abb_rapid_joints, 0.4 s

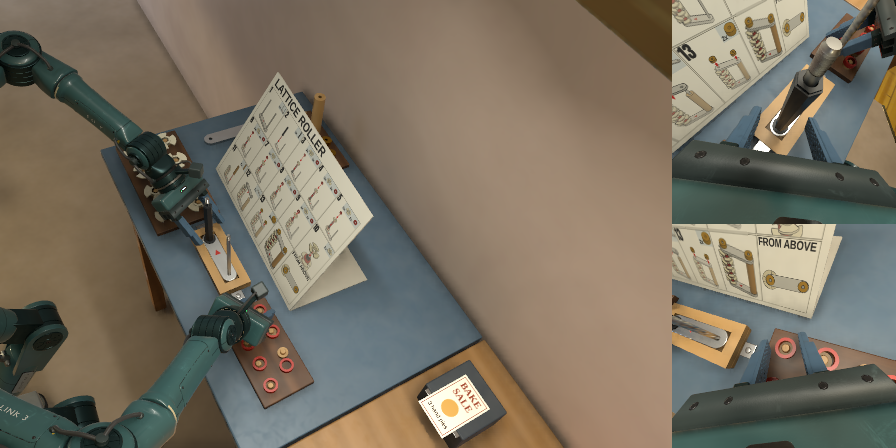R joints 99 55 -123 97 -109 21 27, 588 -239 34, 61 36 -70, 50 -87 -1, 39. L joints 93 24 -110 86 -83 26 -4, 567 -30 58, 33 -63 -70, -89 -46 0, 62. Torso joints 317. Base. Camera 310 -730 1131, 39 45 -81, 85 -50 13
T_ROB_R: MoveAbsJ [99.0,54.9,-122.9,97.3,-108.8,20.6,27.5], vmax, fine, tool0;
T_ROB_R: g_MoveTo 39.3;
T_ROB_L: MoveAbsJ [92.6,24.3,-109.7,85.8,-83.1,26.4,-4.0], vmax, fine, tool0;
T_ROB_L: g_MoveTo 62.1;
Set_torso [317.2];
Set_base [0.0,0.0,0.0];

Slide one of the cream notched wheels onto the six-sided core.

T_ROB_L: MoveAbsJ [95.7,33.8,-111.5,96.3,-86.6,26.0,-0.8], vmax, fine, tool0;
